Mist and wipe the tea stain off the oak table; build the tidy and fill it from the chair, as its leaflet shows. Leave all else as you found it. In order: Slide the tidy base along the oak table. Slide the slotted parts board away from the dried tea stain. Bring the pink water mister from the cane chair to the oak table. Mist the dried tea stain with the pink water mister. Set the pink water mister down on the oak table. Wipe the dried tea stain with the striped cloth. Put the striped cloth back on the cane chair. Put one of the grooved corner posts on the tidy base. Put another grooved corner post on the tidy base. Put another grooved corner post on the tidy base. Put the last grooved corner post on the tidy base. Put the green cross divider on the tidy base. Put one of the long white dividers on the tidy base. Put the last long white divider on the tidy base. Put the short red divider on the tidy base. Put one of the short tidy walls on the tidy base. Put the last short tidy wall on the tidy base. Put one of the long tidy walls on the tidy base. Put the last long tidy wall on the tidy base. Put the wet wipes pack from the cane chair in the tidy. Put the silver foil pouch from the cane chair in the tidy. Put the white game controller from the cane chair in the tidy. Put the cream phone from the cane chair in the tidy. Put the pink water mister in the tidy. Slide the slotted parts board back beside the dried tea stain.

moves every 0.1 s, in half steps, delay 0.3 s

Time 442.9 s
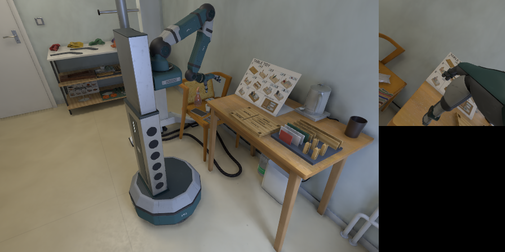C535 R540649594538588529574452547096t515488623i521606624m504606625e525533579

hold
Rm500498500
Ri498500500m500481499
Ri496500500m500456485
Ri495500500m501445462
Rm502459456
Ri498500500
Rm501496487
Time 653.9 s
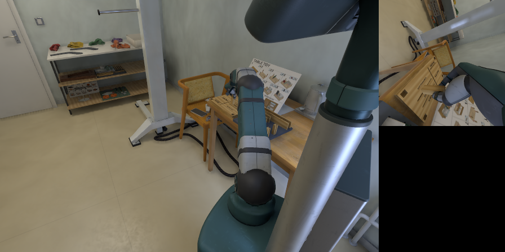C535 R569647545542588524456496590004t518534624i516561625m507545563e555580422

R504562494
R500556498
R500542500
R500520500
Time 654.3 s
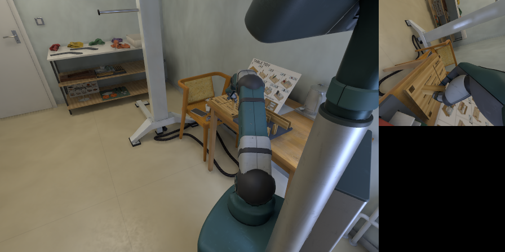C535 R570656542543587523454499589004t517534624i516561625m507545563e556581423

hold
Rt499510497
hold
R498502500
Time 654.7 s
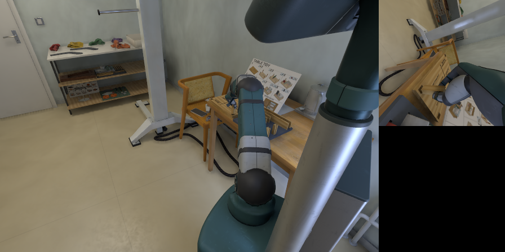C535 R571663542543587523454499589004t517534624i516561625m507545563e556583424

R498504500
R498506500
R500510500
R500512500
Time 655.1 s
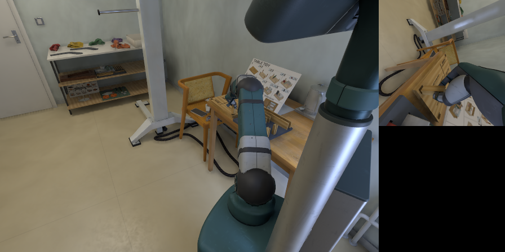C535 R570663542543587523454499589004t516534624i516561625m507545563e556583424

R500514500
R498512500
R498508498
hold
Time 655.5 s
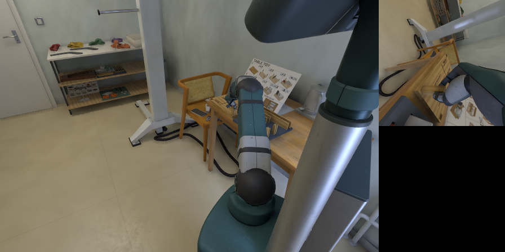C535 R570665542543587523454499589004t516534624i516561625m507545563e556584425

hold
R500500500
Rt501507498i501492498
R500502500t500502499i500497499
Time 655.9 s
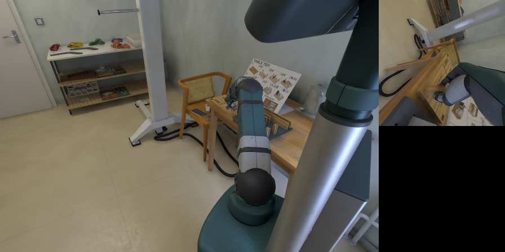C535 R570667542543587523454499589004t516534624i516561625m507545563e556584425

R500504500t500499500i500501500
Rt500497500i500503500
Rt500495500i500505500
Rt500492500i500507500m500501503
Ri500504500m500500506
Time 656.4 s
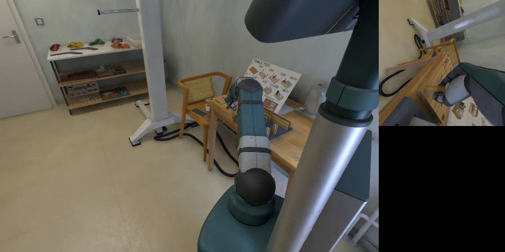C535 R570667542543587523454499589007t516532624i516563625m507545563e556585425

hold
R500488500t499499500m500500506
R500468500m500500502
R504446498m500500502
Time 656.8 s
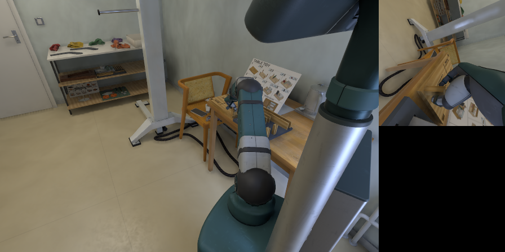C535 R570667542543587523454499589017t516525624i516569625m507545567e556585425

R514428494500502500500i499500500m500500502
R536436484500506500500
R566464471500510500500
R586492461498514500500m499500502
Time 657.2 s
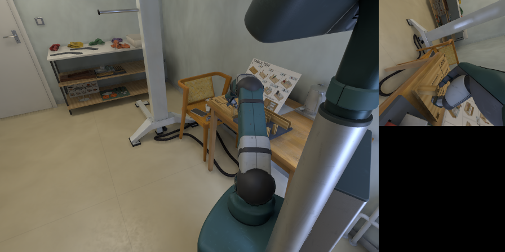C535 R571660542543587523454499589017t515525624i516569625m507545571e556582424

R594500459498514500500
R594500457500516500500m500499501
R593498455500516500500m500499501
R591500451500516500500
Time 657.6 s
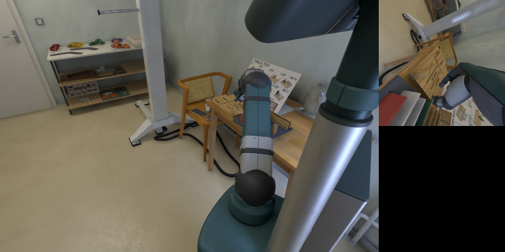C535 R584653536545587519461499592017t515525624i515569625m506544573e560576419

R589500449500514500500
R587500445500516500500
R587500443500516500500
R587500443500516500500
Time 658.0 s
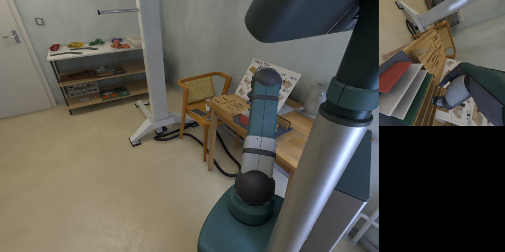C535 R603653526547587515472499596016t515525624i515569625m506543574e566572414

R587500443498516500500
R569498455498512500500
R536500476
R510500492
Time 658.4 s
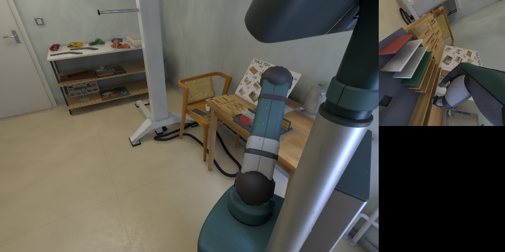C535 R621653514548587509483499599016t515525624i515569625m506543574e572568409

hold
hold
hold
hold
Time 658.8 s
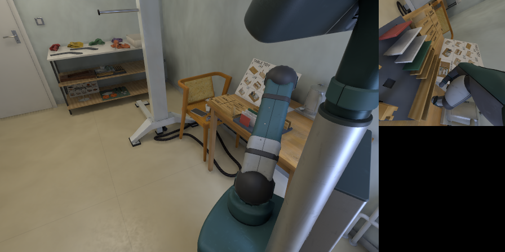C535 R627653510548587507487500599016t515525624i515569625m506543574e575567407

B503500497
B510500492
B517500485
R498500502 B524500480
R502500500 B531499474
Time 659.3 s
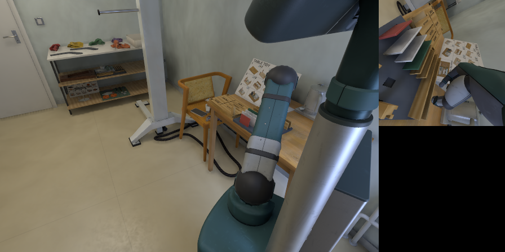C535 R628653510548587507487500599016t515525624i515569625m506543574e575567407

B538499468
R500500500 B544499463
B549498459
B554498453
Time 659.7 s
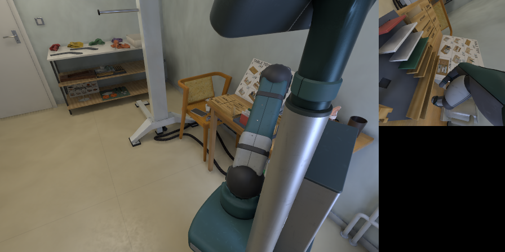C535 R631653512549587503494500600016t515525624i515569625m506543574e570567414

R502500500500500500500 B559497449
B564497446
B568496442
B570496441
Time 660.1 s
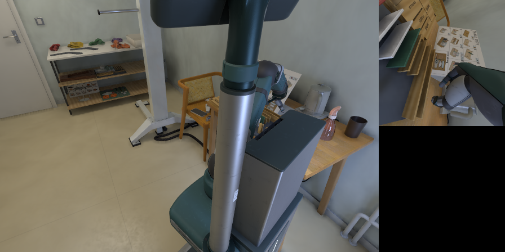C535 R635653515549587497507500600016t515525624i515569625m506543574e562567426

B572496438
B574496438
B575495436
B576495435
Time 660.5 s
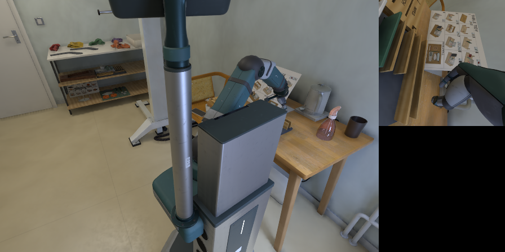C535 R642653518548587490522500598016t515525624i515569625m506543574e557567439

B575495437
B574496438
B572496439
B570496441
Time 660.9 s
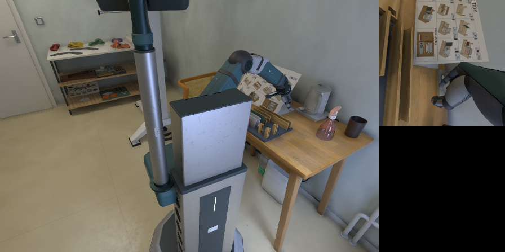C535 R651653521545587480542500591016t515525624i515569625m506543574e551567464

B566496443
B562496447
B558497451
B554497456
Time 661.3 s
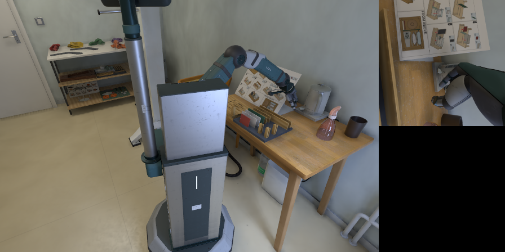C535 R659653522540587472557500582016t515525624i515569625m506543574e551567484

B548497460
R500500498 B542498464
B536498472
B530499477
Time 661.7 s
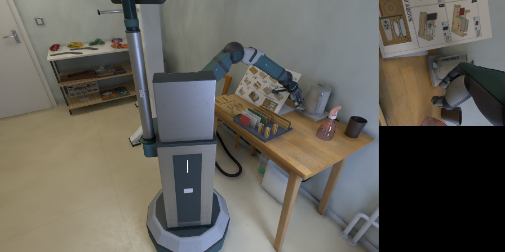C535 R666653522536587466569500573016t515525624i515569625m506543574e553567498

R500500500 B523499483
R500500502 B515499489
B508499494
hold
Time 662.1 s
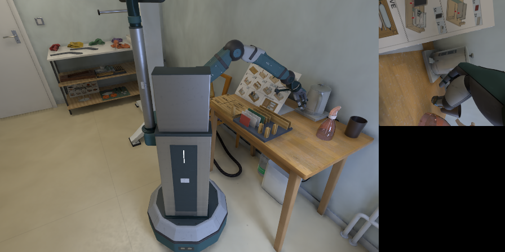C535 R670653521533587464574500567016t515525624i515569625m506543574e555567507

hold
hold
hold
hold
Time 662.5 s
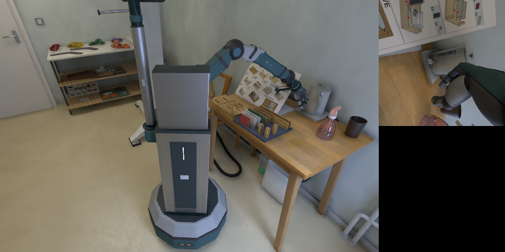C535 R670653523533587463575500566016t515525624i515569625m506543574e555567509

hold
hold
hold
hold
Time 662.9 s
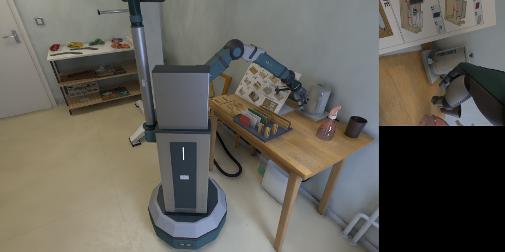C535 R670653522532587463575500566016t515525624i515569625m506543574e555567508

R486498490514518514500 B500500500
R472498480526536526500
R466496474530544532500
R466498476528546532500
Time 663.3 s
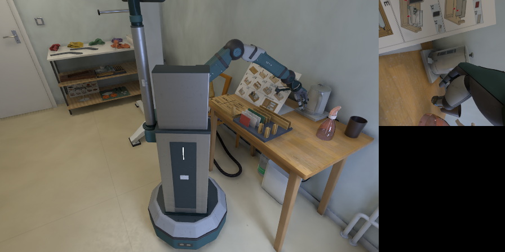C535 R669653521528589465578500562016t515525624i515569625m506543574e555567508

R468498474526548532500
R466498474526550530500
R466500474524552530500
R466500472520552530500
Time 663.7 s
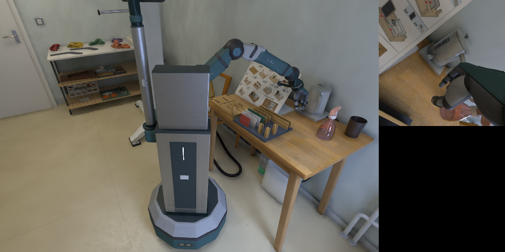C535 R661653517497598481594509534016t515525624i515569625m506543574e555566506

R466502472518554530500
R464500474516554530500
R464500472514554528500
R464502472512556528500
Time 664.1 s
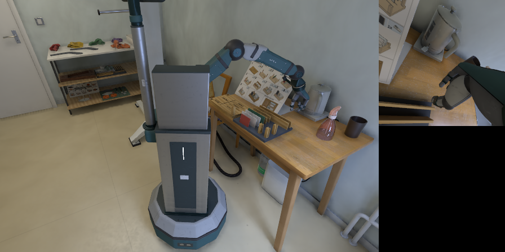C535 R654653513476597499597524504016t515525624i515569625m506543574e555566504

R462502472510556528500
R462502474508556528500
R462500474506556528500
R462502474504556528500
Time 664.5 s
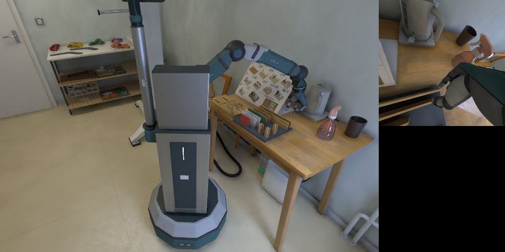C535 R645653508461589523585544471016t515525624i515569625m506543574e555566501

R460502474502556528500
R460502476500556528500
R460500476496556530500
R458502476494556530500
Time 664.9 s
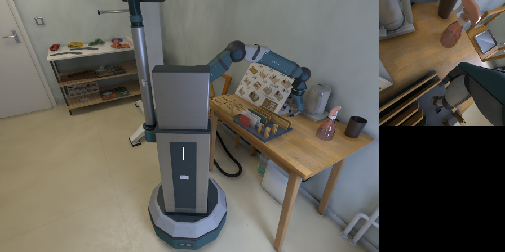C535 R637653504458580543556560443016t515525624i515569625m506543574e556567498

R458502478492556528500
R458500478490556528500
R458500478488554530500
R458500480486552532500
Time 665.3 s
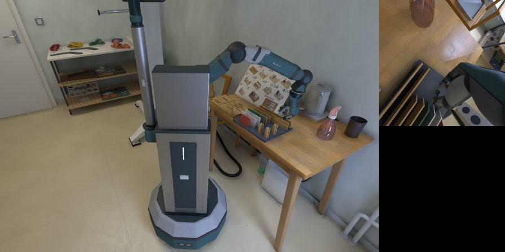C535 R629653499463573557516566426016t515525624i515569625m506543574e556567496

R458500482484552532500
R458500482480552532500
R458500484478550532500
R458502484476548532500
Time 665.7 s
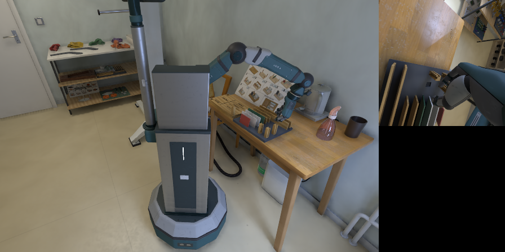C535 R619653494473572564466555423016t515525624i515569625m506543574e556567493

R458504486474546532500
R458506488472546534500
R456508493468544536500
R460510494468538534500
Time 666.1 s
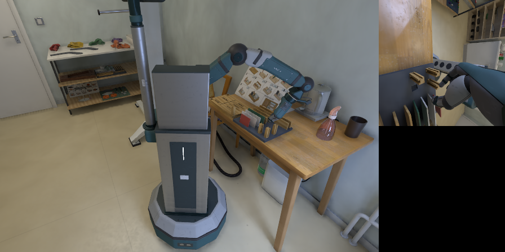C535 R611653490479577560434534433016t515525624i515569625m506543574e556568491

R474508496480522522500
hold
hold
R500500502500500500500
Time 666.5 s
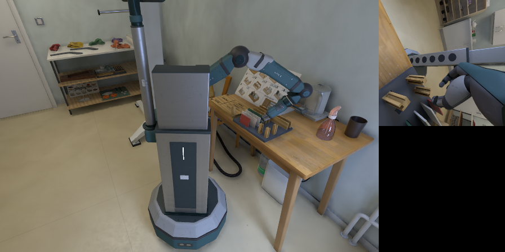C535 R602656488476584549412502453016t515525624i515569625m506543574e559571490

hold
hold
R498524512504494504500
R496546522506490506500
R498548520504492506500
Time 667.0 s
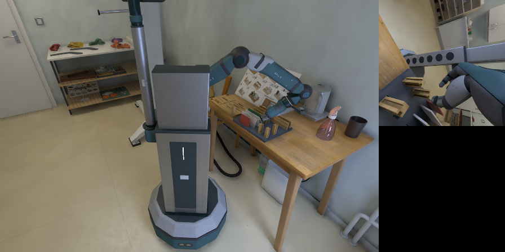C535 R602656488475584549412501453016t515525624i515569625m506543574e559571490

R500536508
R500530500
R500530498
R500518498
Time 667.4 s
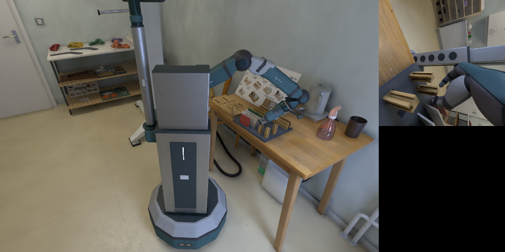C535 R602663491470581550414500449016t515525624i515569625m506543574e562575492

R498506500
hold
hold
Rt500505500i500495500
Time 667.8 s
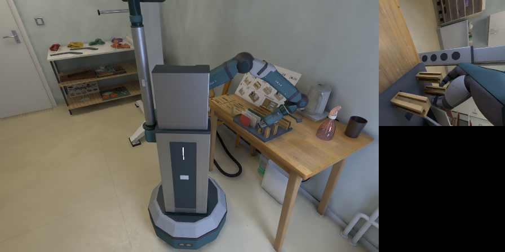C535 R601668491470581550414500449016t515525624i515569625m506543574e564578491

hold
Ri500495500
Rt500504500i500495500
Ri500495500
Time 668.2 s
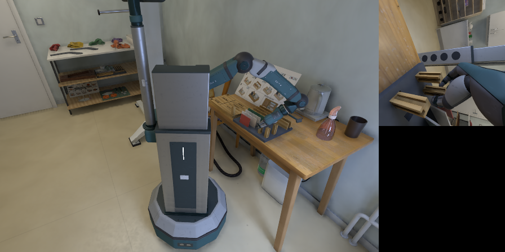C535 R601668491470581550414500449013t515527624i515567625m506543574e564578491

Rt500503500i501495500
Rt500499500i500498500
Rt501504499i501496499m500500499
Rt501508497i501492497m500500497
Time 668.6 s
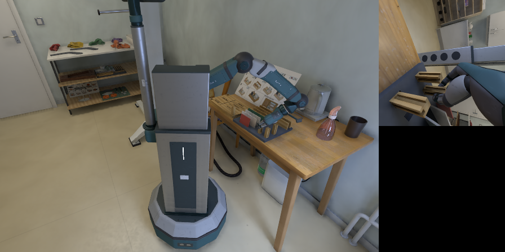C535 R601668491470581550414500449007t515531624i515562626m506543574e564578491

Rt501511497i502490497
Rm500500497
Rm500500497
Rm500500497
